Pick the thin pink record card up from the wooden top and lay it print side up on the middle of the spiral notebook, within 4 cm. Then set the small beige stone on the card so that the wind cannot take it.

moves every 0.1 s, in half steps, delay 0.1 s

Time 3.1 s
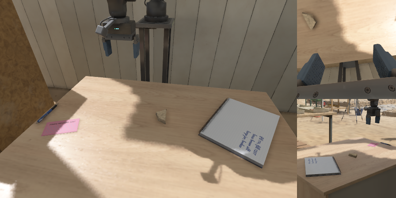C534 R476556398500600500402500521094

hold
R493506496499504502500
R482514491498510503500
R468524484495518504500
R455530478494524506500
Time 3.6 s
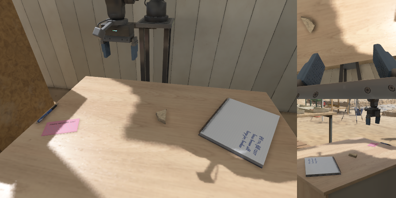C534 R473558396499600499403499525094

R448536474491530506500
R445542471490534508500
R441544469490534508500
R441546469488534507500
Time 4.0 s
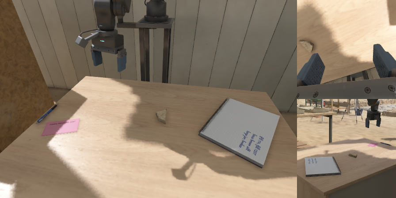C534 R462566391493600494411496546094

R440546471488534507500
R440548471490534505500
R441548469490534505500
R441550469491536503500
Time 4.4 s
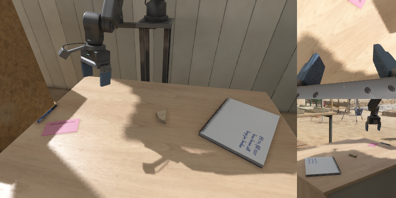C534 R450576384487599489426497567094

R442552472492536505500
R442552472492534505500
R444554473492534505500
R445556474494536506500
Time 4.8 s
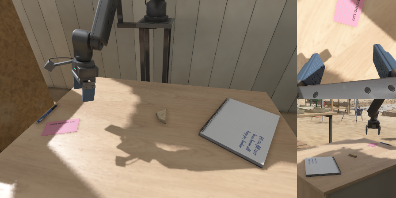C534 R437586378481597488445500584094

R450560475496536507500
R451560476496534507500
R458558480497532508500
R466552486497528508500
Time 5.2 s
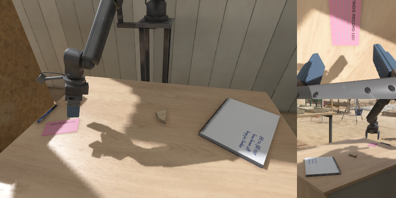C534 R427599373474596491468501595094

R476548489500520507500
R481544493500512507500
R489538495498506506500
R493530496497502505500
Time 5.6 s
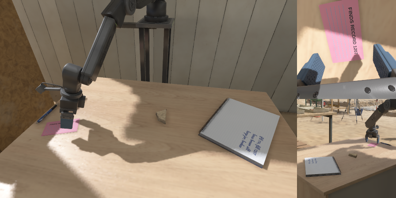C534 R422609372468595494482500598094

R498518496
R498508499
R500502500
hold
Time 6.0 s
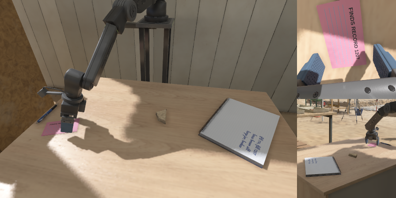C534 R421612371467594493482500598094

hold
R500500500
R500506500502500501500
R500510500
R501512498
R501512498
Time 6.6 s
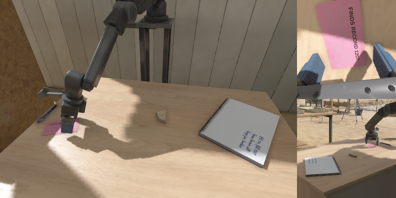C534 R421613371466594494482500598094

R500512500
R500510500
R500510500
R500500500
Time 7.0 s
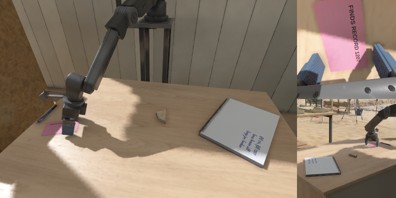C534 R421615371466594494482500598094

hold
hold
hold
hold
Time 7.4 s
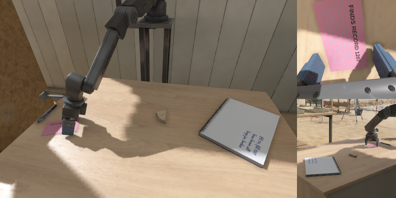C534 R421615371466594494482500598094

hold
R500500500500500500481
hold
hold
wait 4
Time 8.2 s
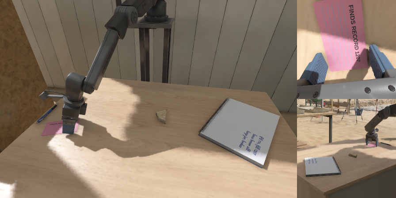C534 R421615371466594494482500598076

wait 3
R503490499
R510478499499500497500
R532466499502500494500
R554464501503500492500
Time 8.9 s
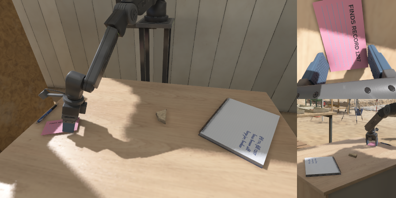C534 R422613371467594494482500598076

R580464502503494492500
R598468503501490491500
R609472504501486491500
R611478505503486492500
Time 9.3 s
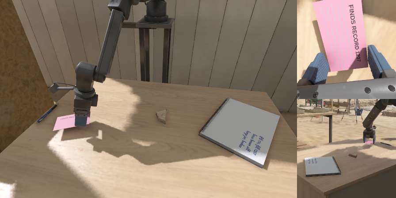C534 R437606371472596494478500598076

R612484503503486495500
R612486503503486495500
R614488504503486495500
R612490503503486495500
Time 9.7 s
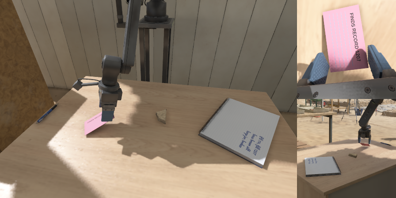C534 R461602372477597493468500595075

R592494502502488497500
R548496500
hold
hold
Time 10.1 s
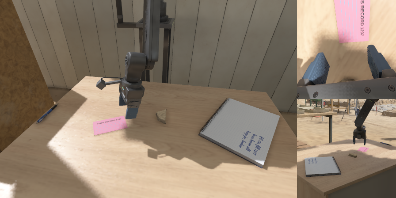C534 R479600372480598492461499592075

R490492501501502498519
R480488501502502494500
R467506500504506491500
R457532501506508487500
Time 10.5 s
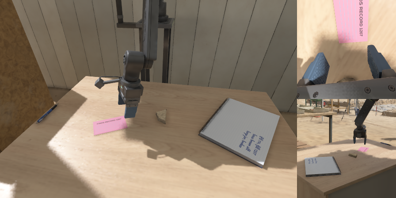C534 R477599372481598493462499592075

R457548503507510485500
R463550502505508484500
R474546500505508484500
R483538501504506486500
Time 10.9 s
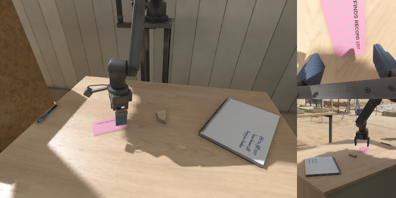C534 R469607373491600498467499594094

R492530502502504489500
R496522500500502493500
R498512499
hold
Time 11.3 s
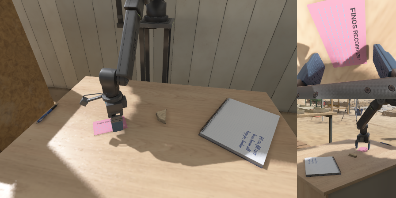C534 R466614373499600500470500595094

hold
hold
R500502500
R500506500
R500510500
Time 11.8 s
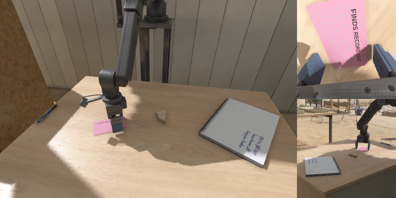C534 R466615373500600500470500595094

R500510500
R499512502
R499510502
R500510500
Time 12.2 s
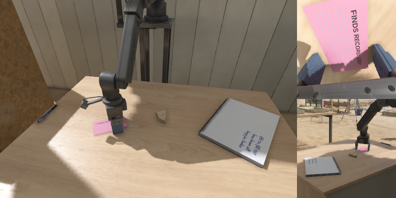C534 R466617373500600500470500595094

R500500500
hold
hold
hold
hold
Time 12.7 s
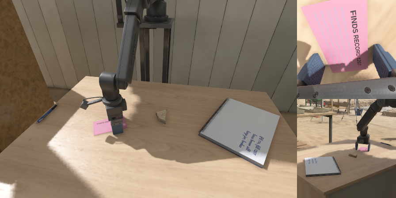C534 R466617373500600500470500595094

hold
R500500500500500500481
hold
hold
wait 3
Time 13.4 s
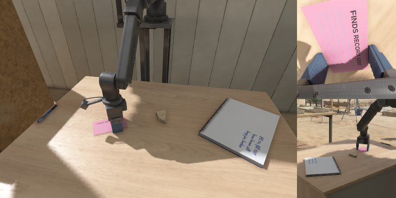C534 R466617373500600500470500595076

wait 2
R507484500
R517468499500498500500
R537458498500492500500
R557458501500482500500
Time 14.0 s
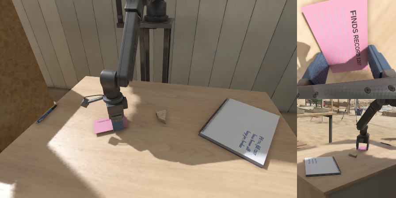C534 R468614373500600500470500595076

R575462501500472500500
R587468501500466500500
R592474502501462498500
R593478500501460498500
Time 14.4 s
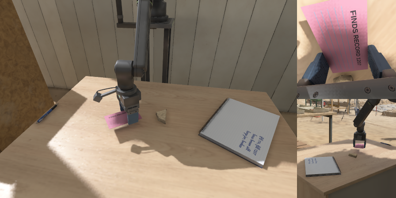C534 R482606373500600500453500588076

R594484501500460500500
R596486502500460500500
R594490501500462500500
R595490500500462500500
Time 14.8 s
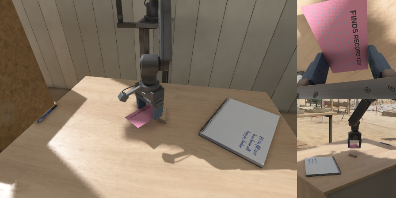C534 R502602373500600500430500571076

R595494500500460500500
R594496501501460498500
R594498501501462498500
R597498501500462500500
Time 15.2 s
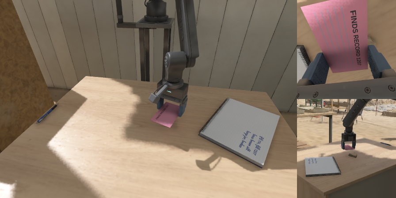C534 R522600373500600500413500548076

R597500501500462500500
R594502501500460500500
R595504500500460500500
R595506500500462500500
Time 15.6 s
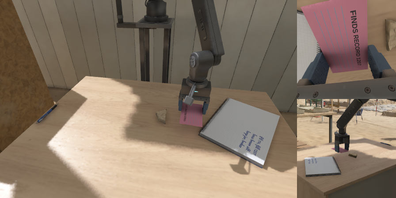C534 R542600373500600500402500522076

R595506500499462497500
R594510501501462498500
R594514501500462500500
R592518502500462500500
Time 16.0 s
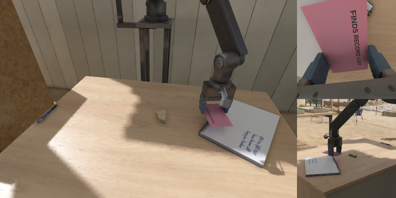C534 R562602373500600500400500494076

R585520500498470499500
R575524501498478499500
R559526500500488500500
R540526500
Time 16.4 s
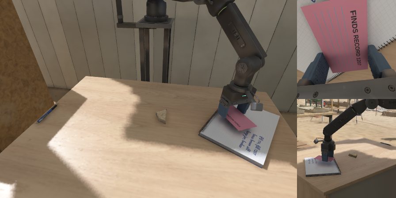C534 R580606373500600500404500472076

R522524500
R512520500
hold
hold
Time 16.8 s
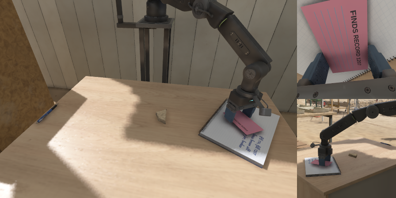C534 R586611374500600500405500470076

hold
hold
hold
R500506500
R500510500
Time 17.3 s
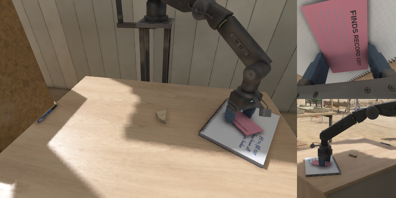C534 R586611374500600500405500470076

R500512500
R500510500
R500510500
R500510500
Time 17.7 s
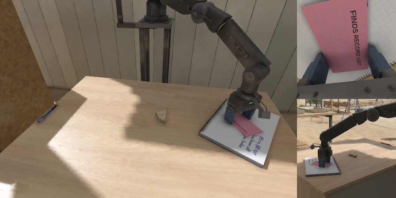C534 R586613374500600500405500470076

R500500500
hold
hold
hold
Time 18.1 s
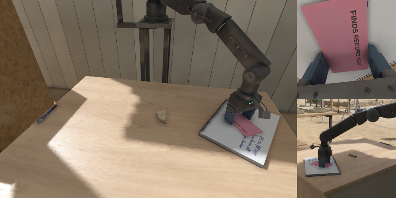C534 R586613373500600500405500470076

hold
hold
R500500500500500500518
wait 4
R500500500
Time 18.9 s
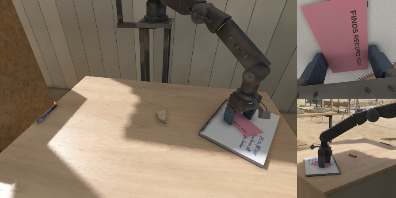C534 R586613373500600500405500470086

hold
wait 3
R497490501
R493478500
R480468501500502500500
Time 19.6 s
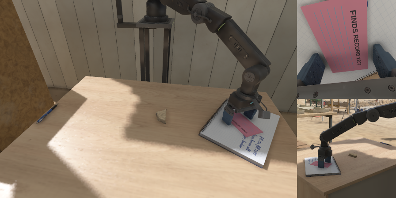C534 R586613374500600500405500470094

R463466505500504500500
R437464509500510500500
R416466512500514500500
R403472514500518500500
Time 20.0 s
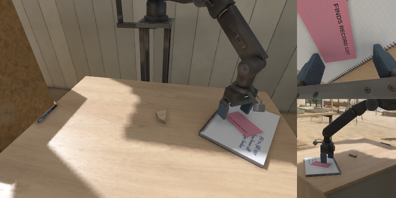C534 R578606374500600500404500473094

R398480515500520500500
R394486517500520500500
R394490517502520501500
R393494514502520501500
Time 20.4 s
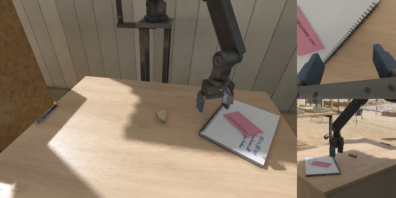C534 R557601377501600499401500487094

R393496514500518500500
R395500516500518500500
R398504515502518501500
R406508513502518501500
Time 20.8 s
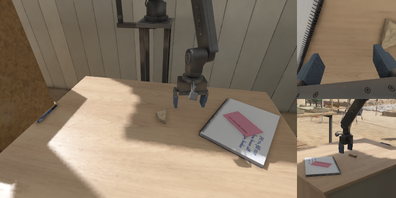C534 R535600381501600499400501501094

R417510511500516500500
R431514511499512502500
R444516509499508502500
R462520507
